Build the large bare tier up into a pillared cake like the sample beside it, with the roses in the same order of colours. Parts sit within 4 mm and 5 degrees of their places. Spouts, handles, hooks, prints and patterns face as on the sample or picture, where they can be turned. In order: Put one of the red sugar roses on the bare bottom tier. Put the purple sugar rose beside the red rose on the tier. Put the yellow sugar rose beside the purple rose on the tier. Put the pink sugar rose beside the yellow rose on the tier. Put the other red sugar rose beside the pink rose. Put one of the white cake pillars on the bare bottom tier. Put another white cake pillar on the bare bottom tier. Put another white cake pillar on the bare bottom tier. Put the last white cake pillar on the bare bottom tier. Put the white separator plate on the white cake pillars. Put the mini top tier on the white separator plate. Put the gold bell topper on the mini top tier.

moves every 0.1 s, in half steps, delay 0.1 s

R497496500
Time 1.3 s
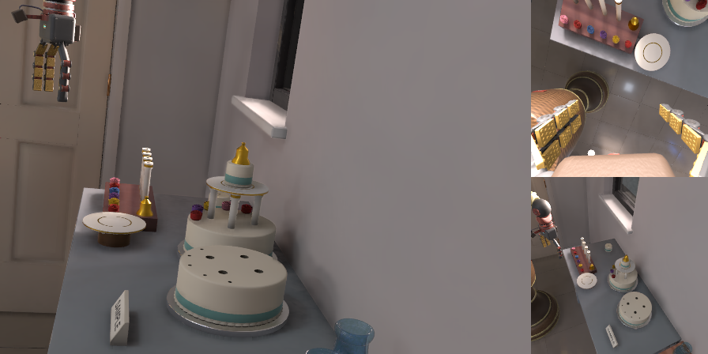C512 R387548602500600501557500418132e303433646

B500498500
B499494500
B498488500
B496482500
B495476500
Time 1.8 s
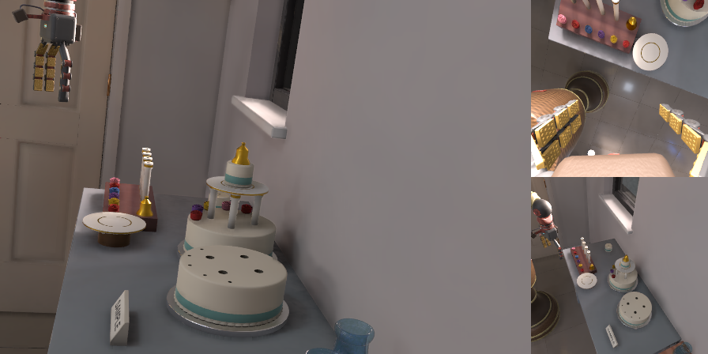C512 R388548599500600500557500418132e304433644

B494470500
B494465499
B493460499
B492456500
B491452500
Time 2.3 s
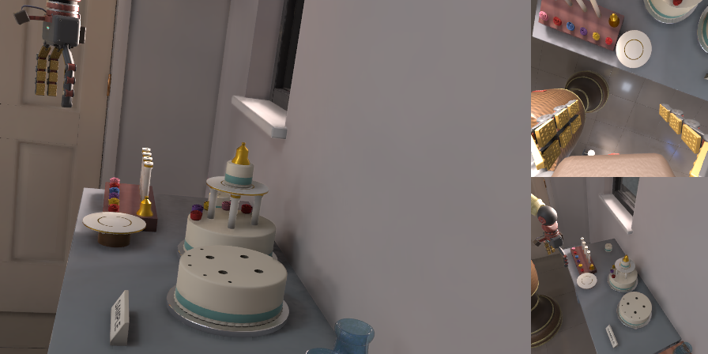C512 R395548583500600501557500418132e311433629

B490449499
B489446499
B489444500
B490443500
B490443499
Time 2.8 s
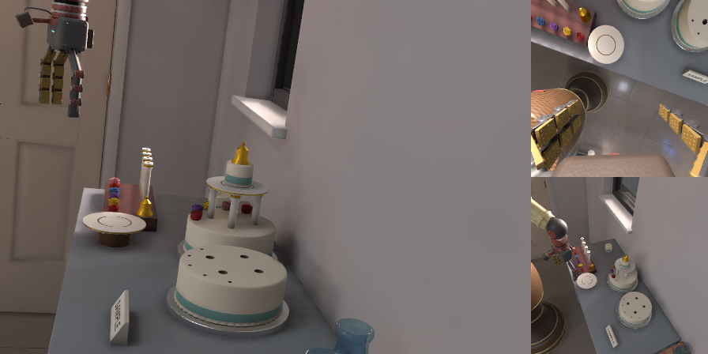C512 R406548557500600501557501418132e322433604

B489443499
B489443500
B490445500
B490448499
B490451499
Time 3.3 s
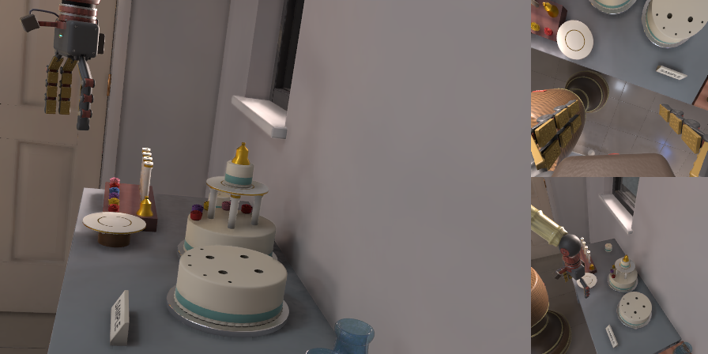C512 R419548530500600501557501418132e334433577

B491454500
B492458500
B493462500
B494467500
B495473500
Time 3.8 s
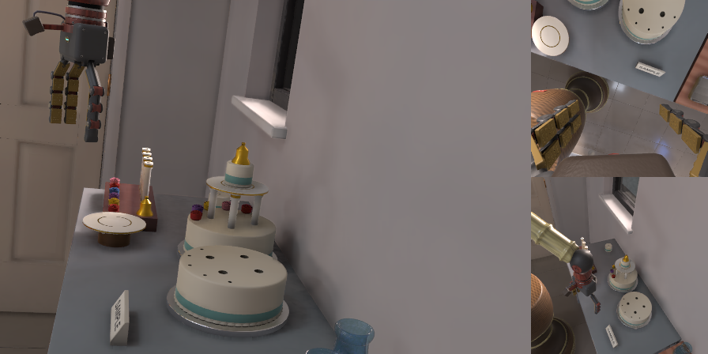C512 R428548509500600501557501418132e344433556

B496479499
B497485499
B499492500
hold
hold
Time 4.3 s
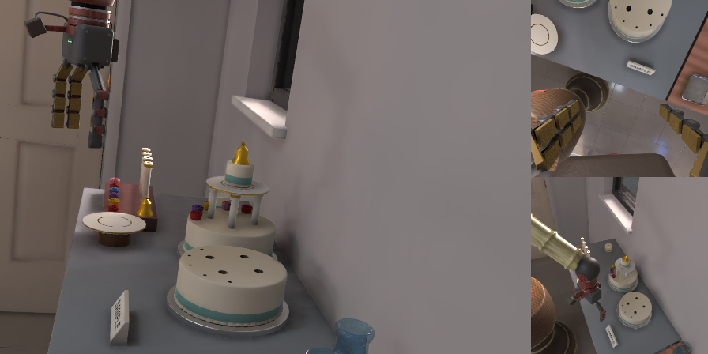C512 R431548501500600501556501417132e348433547

hold
R497498497
hold
hold
hold
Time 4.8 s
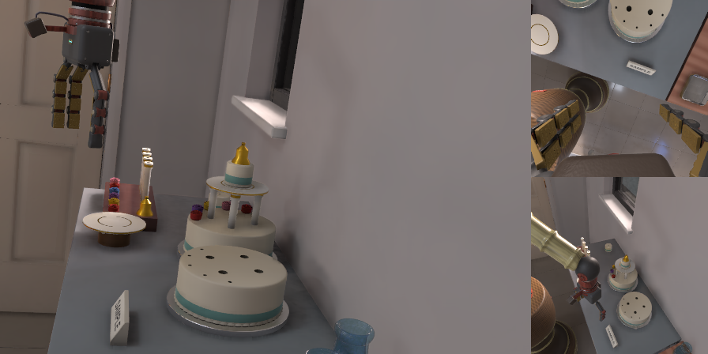C512 R431548501500600501556501417132e348433547

hold
R495502512500498500460
R496508526501496498460
R494518550501492498460
R494524571501488498500
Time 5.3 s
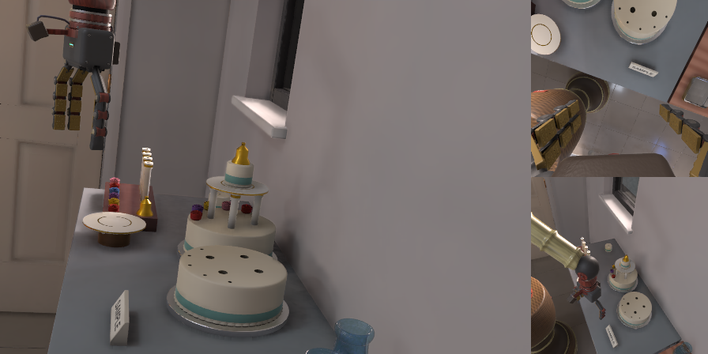C512 R431550505500600501558501418132e348433547

R493532591503484497500
R493536600505484497500
R491540603505484497500
R492538601504482498500
R492538601504482498500
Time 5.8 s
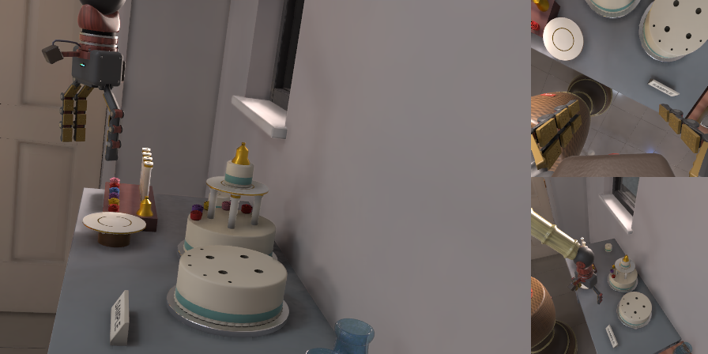C512 R429559529502600502568501427129e344433552

R493538603505482497460
R492538604505482497460
R492538604505482497460
R492538604505484497460
R492540604507484498460
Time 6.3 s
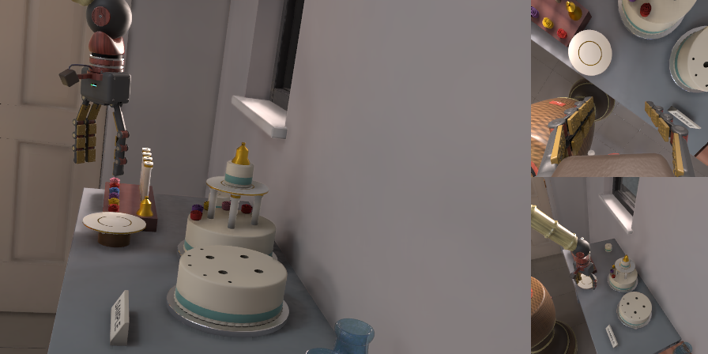C512 R428570555503600505579501439092e345434556

R492540604507482498460
R493538603505482497460
R493538603505482497460
R493538603505482497467
R493538603507482498500
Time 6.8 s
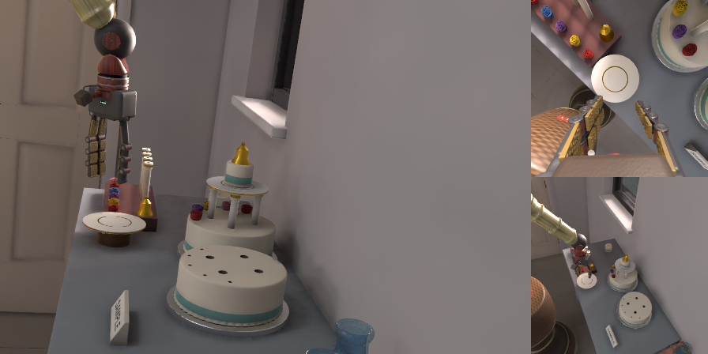C512 R426581582504600508588501452055e351436562

R493538603507482498500
R495540601505484497500
R495544598505484497500
R495544583505484497500
R495542561507488498500
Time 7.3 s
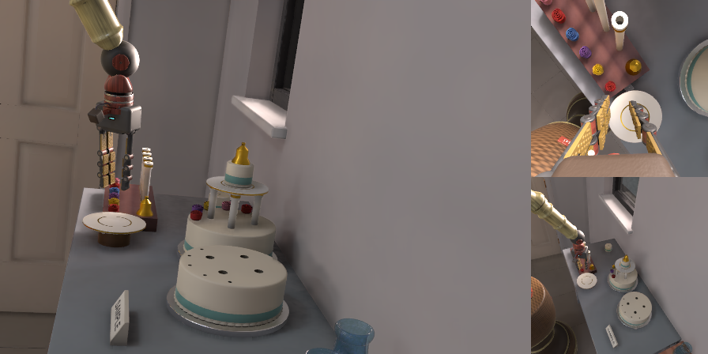C512 R424592608504599511594500465035e361441572

R498534533506492500500
R499526510
R501512498
hold
hold
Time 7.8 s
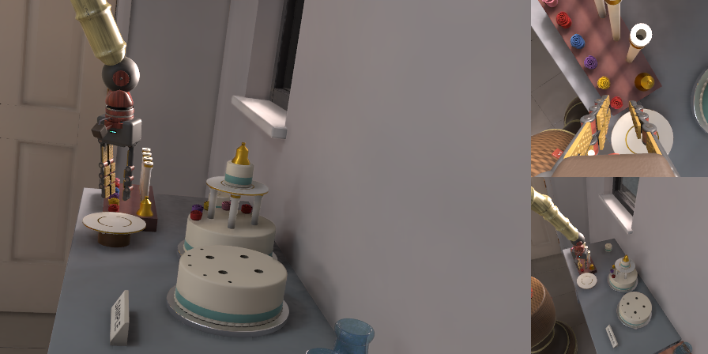C512 R424600614504599513595500470035e367445577

hold
hold
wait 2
R500494497
hold
hold
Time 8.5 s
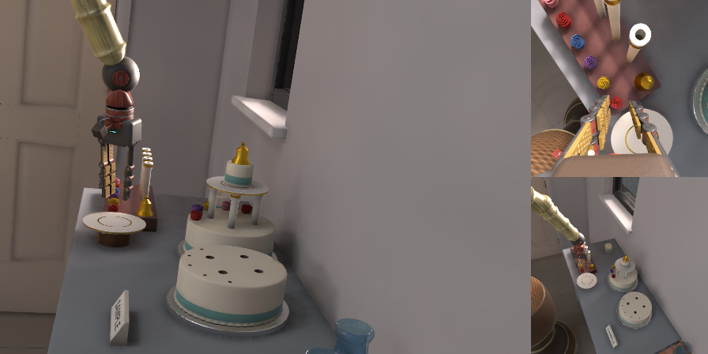C512 R424599614504599513595500470035e367445577

hold
R494498500
R490500502
R489502504
R493504502
R497508500
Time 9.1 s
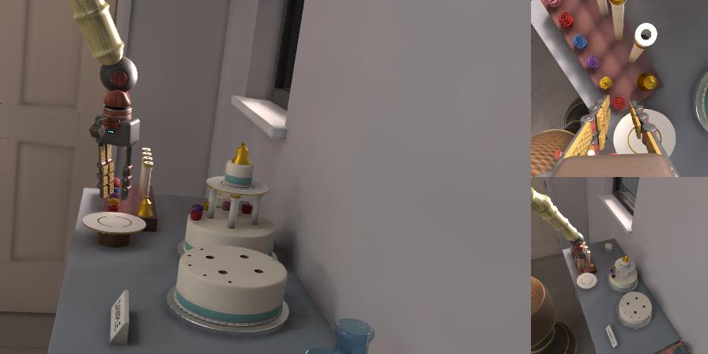C512 R423600615504599513595500470035e366445578

R498516499
R498524499
R498530499
R498526499
R500518497
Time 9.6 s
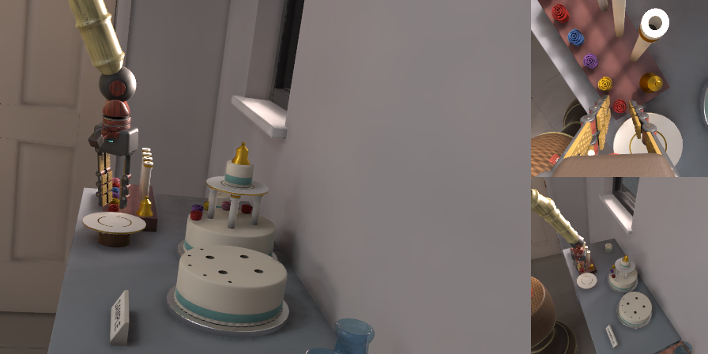C512 R422606615504599513595500470035e370448580

R498508499
hold
hold
R498496496500500500484
hold
hold
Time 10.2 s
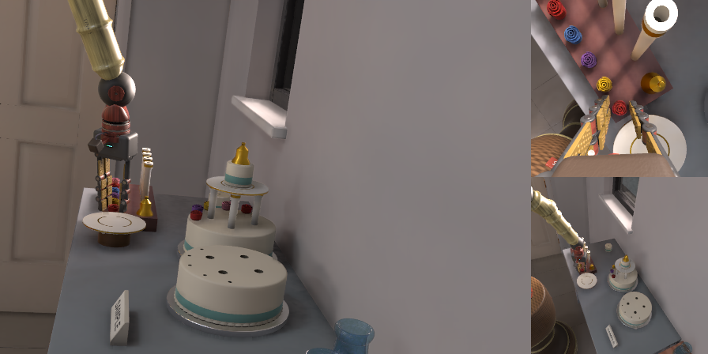C512 R422608615504599513595500470035e372449581

hold
hold
hold
hold
hold
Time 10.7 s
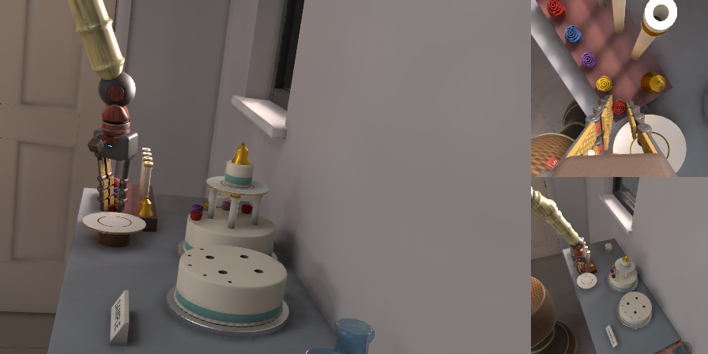C512 R422608615504599513595500470025e372449580

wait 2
R498484499
R498470499
R498452499
R500444497
R509446487
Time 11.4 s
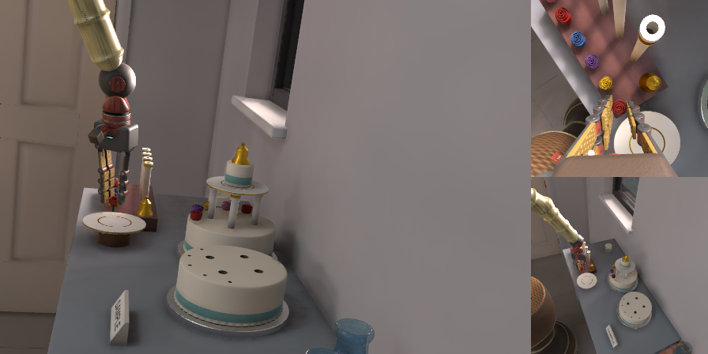C512 R422601615504599513595500470025e368446579

R516458472500498500500
R533468446500496500500
R548474425
R559478411498496499500
R561482405498496499500
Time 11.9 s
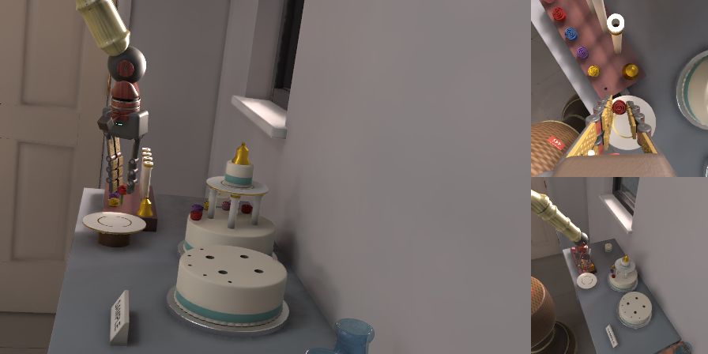C512 R430592603503599514596501472025e365443572

R559484403497496500500
R561484405497496500500
R561482405498494499500
R561484405
R561484405498496499500
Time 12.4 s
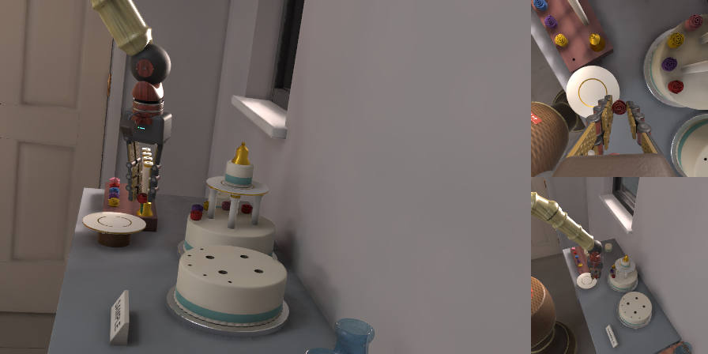C512 R447588579503599515597501477025e371444563

R560484406496496499500
R560482406496494499500
R560482406
R560482406498496499500
R560484406498496499500
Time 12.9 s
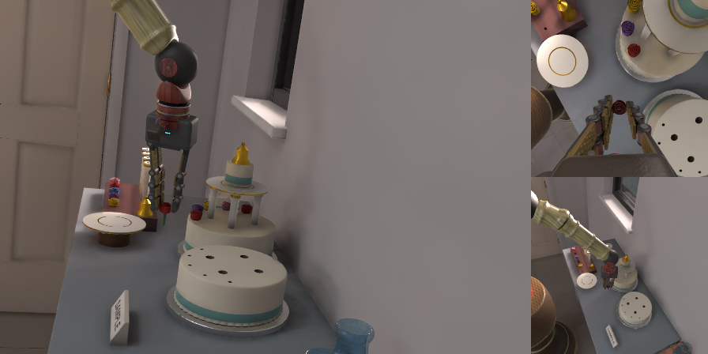C512 R463585555502599514598501480025e380447554

R560484406498494499500
R561482408
R558482408498496499500
R558482408498496499500
R558482408498494499500
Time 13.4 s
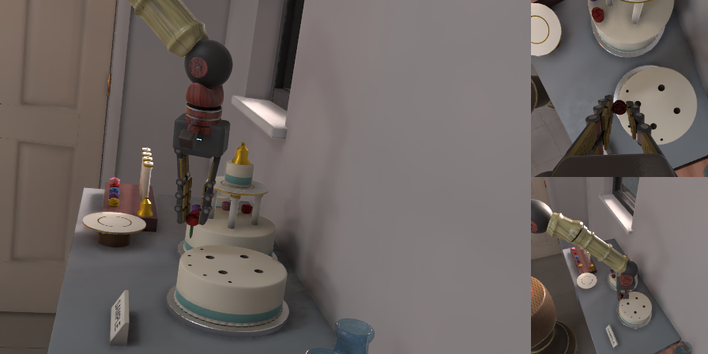C512 R479581531501599514599501485024e391454543

R558482408
R557486409498496499500
R555488415498496499500
R544498430498496499500
R532508448
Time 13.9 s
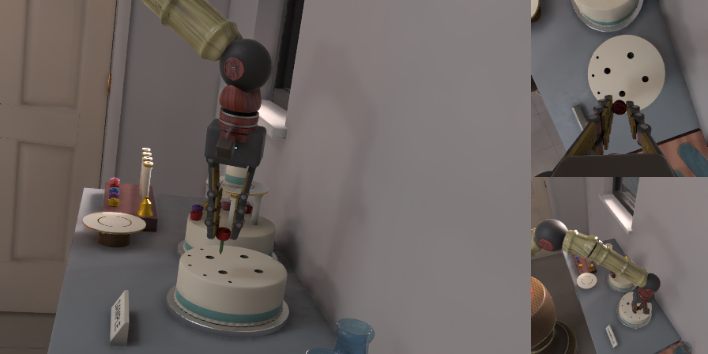C512 R495579508501599514599501489024e402465531

R515516473
R502518491
R496510502
R496502502
hold
